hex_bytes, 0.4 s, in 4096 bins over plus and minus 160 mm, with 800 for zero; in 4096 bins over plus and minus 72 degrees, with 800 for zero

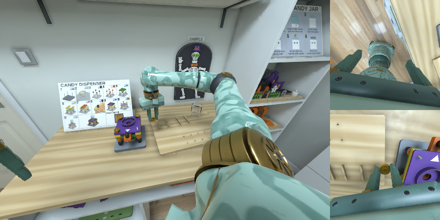R -61 337 464, 1 100 -1, -86 0 -50, 25. L -280 194 54, 0 100 0, 51 0 86, 110. Base. Head -60 32. Camera 479, 0 53 85, 100 0 0

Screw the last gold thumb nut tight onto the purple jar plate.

7619F27768037FD6FCDB1800800800800800800000800800800800800
